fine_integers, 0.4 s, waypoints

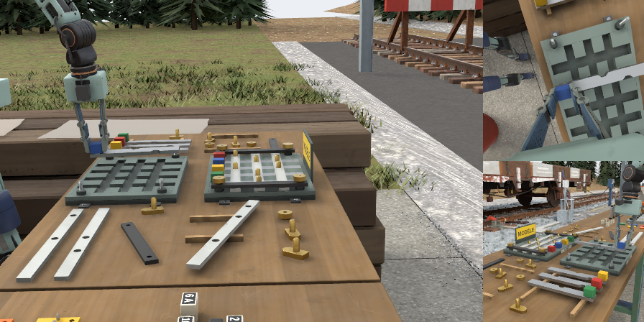R 474 -166 95, 4 14 -99, 99 10 5, 29. Base. Camera 1030 -1770 439, -11 97 -24, 99 10 -2
47414,-16550,9472,-20562,-22861,-1977,2939,0,0,0

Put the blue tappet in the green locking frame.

47553,-18252,7070,-20596,-22959,-2153,1952,-1,2,1
